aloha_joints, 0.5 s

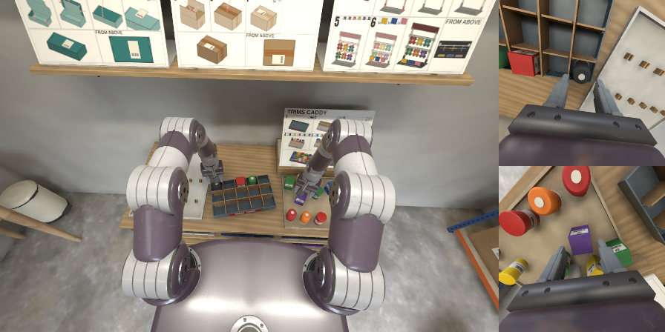R joints 7 52 28 85 0 13 17, 445 -236 922, 0 0 -100, 41 91 0, 59. L joints 0 53 31 72 -1 25 13, 491 189 935, -1 1 -100, -21 98 1, 47. Torso joints 890. Base. Camera 15 3 1755, 57 2 -82, 4 -100 0
[-0.004, 0.918, 0.548, 1.252, -0.018, 0.429, 0.235, 0.50, 0.121, 0.915, 0.497, 1.492, -0.006, 0.235, 0.305, 0.62, 0.890, 0.000, 0.000, 0.000]

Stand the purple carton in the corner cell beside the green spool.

[-0.004, 0.918, 0.548, 1.253, -0.018, 0.429, 0.235, 0.50, 0.125, 1.012, 0.501, 1.419, -0.007, 0.204, 0.309, 0.62, 0.891, 0.000, 0.000, 0.000]
